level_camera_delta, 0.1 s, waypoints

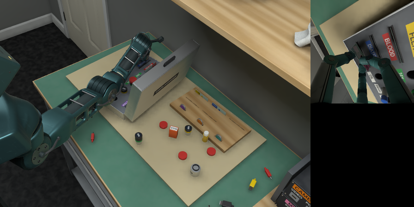R -63 969 1152, -14 93 35, -18 32 -93, 15, tips 0 -25 155, 1 1 147, -19 11 156. Base. Camera 1900, 1 75 67, 100 -1 0

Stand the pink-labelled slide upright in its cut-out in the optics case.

R501504501500500501498t500502499i496498497m502498499 B500500500
